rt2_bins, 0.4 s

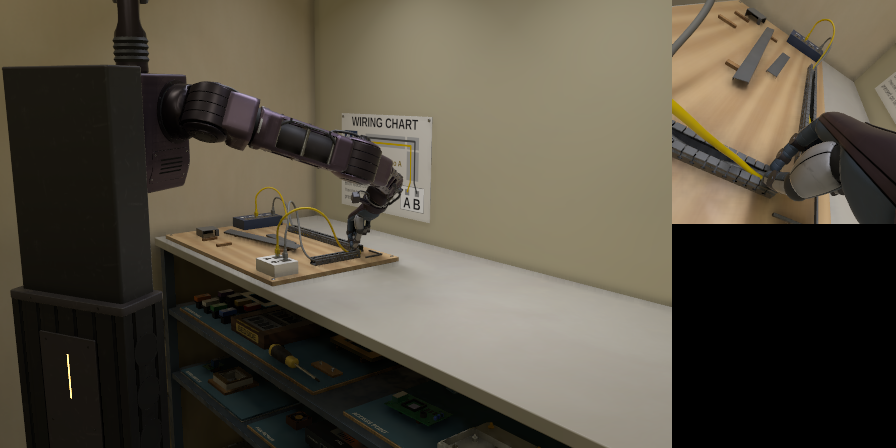R 553 -259 896, -11 9 -99, 64 77 0, 0, tips 18 31 105, 17 45 104, 6 36 63, -8 34 55, -18 33 50. Base. Camera -997 -897 1287, 90 40 -20, 41 -91 0

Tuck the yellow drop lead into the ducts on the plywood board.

0 122 131 127 129 130 131 255 128 128 128 128 128 128 128 128 128 128 128 128 128 128 128 128 128 128
